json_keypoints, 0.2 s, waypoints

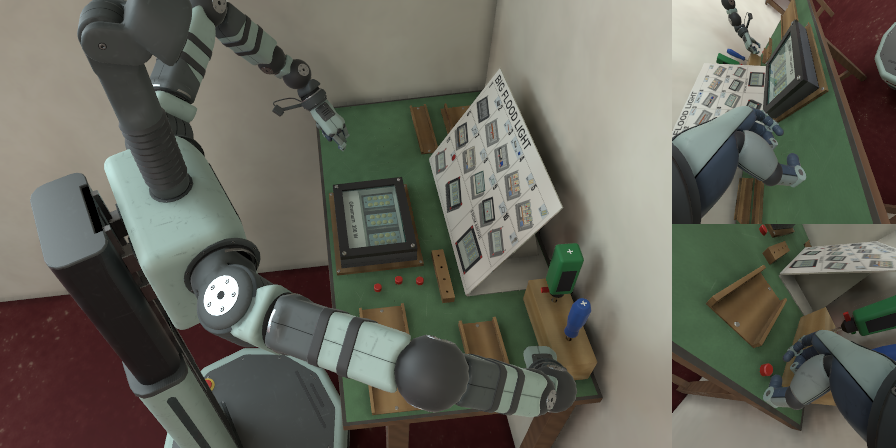R 516 -417 806, 13 -8 -99, 54 84 0, 14, tips 14 20 90, 14 58 91, 5 37 62, -8 34 55. L 474 304 854, 20 -2 -98, -16 99 -6, 20, tips 14 -17 90, 14 -62 91, 5 -37 62, -8 -34 56. Base. Camera 40 -706 1869, 24 59 -77, 88 -46 -8
{"right": {"points": [500.1, -407.4, 924.8, 506.3, -431.9, 806.3, 524.9, -403.1, 806.3], "thumb": [13.9, 20.3, 89.9], "index": [14.3, 57.7, 91.0], "middle": [4.9, 36.6, 62.1], "ring": [-8.3, 33.6, 55.4]}, "left": {"points": [449.6, 306.7, 971.3, 471.1, 323.3, 852.7, 477.4, 284.2, 855.0], "thumb": [13.6, -17.2, 90.4], "index": [13.7, -62.0, 90.9], "middle": [5.1, -36.8, 62.2], "ring": [-8.2, -34.0, 55.5]}, "base": [0.0, 0.0, 0.000]}

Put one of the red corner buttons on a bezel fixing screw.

{"right": {"points": [500.6, -406.9, 919.3, 506.9, -431.8, 800.7, 526.1, -402.0, 800.8], "thumb": [13.9, 18.7, 90.3], "index": [14.1, 59.2, 91.3], "middle": [4.7, 36.6, 62.4], "ring": [-8.3, 33.7, 55.6]}, "left": {"points": [449.5, 307.0, 971.3, 470.9, 323.5, 852.7, 477.2, 284.4, 855.1], "thumb": [14.1, -17.5, 90.4], "index": [13.6, -62.1, 90.9], "middle": [5.1, -36.8, 61.8], "ring": [-8.2, -34.1, 55.3]}, "base": [-0.1, 0.1, 0.000]}
